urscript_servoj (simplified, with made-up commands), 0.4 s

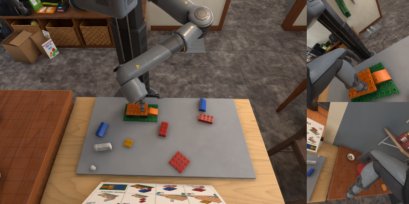R joints 97 40 -50 89 -112 102 -117, 525 43 476, 0 0 -100, 100 0 0, 96, tips 17 -13 122, 29 106 123, 6 107 125, -18 107 121. L joints 13 75 -28 110 104 -98 -118, 365 359 77, 1 0 -100, 85 53 1, 51, tips 17 -1 124, 28 -92 125, 6 -44 75, -13 -40 67. Torso joints 753. Base. Camera 768 633 743, -51 -27 -81, -45 89 -2
right: servoj([1.6967, 0.7010, -0.8716, 1.5585, -1.9598, 1.7875, -2.0454])
right: rq_move(0)
right: set_thumb([0.017, -0.013, 0.122])
right: set_index([0.029, 0.106, 0.123])
right: set_middle([0.006, 0.107, 0.125])
right: set_ring([-0.018, 0.107, 0.121])
left: servoj([0.2268, 1.3173, -0.4953, 1.9187, 1.8111, -1.7085, -2.0564])
left: rq_move(120)
left: set_thumb([0.017, -0.001, 0.124])
left: set_index([0.028, -0.092, 0.125])
left: set_middle([0.006, -0.044, 0.075])
left: set_ring([-0.013, -0.040, 0.067])
set_torso([0.753])
set_base([0.000, 0.000, 0.0000])

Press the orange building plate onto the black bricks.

right: servoj([1.6977, 0.7012, -0.8715, 1.5607, -1.9599, 1.7889, -2.0435])
left: servoj([0.2041, 1.3243, -0.4911, 1.9174, 1.8145, -1.6940, -2.0687])
left: rq_move(121)
left: set_thumb([0.017, -0.002, 0.123])
left: set_index([0.027, -0.092, 0.125])
left: set_middle([0.006, -0.043, 0.074])
left: set_ring([-0.013, -0.041, 0.066])
set_base([0.000, 0.000, -0.0002])
